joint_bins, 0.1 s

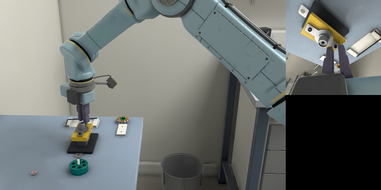R joints 39 50 10 77 -26 62 -96, 575 -340 71, 0 0 -100, 79 -61 0, 10. Torso joints 535. Base. Camera 360 487 502, 6 -92 -40, -100 -6 -1

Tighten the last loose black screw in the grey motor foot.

133 129 138 129 118 128 91 35 128 128 128 128
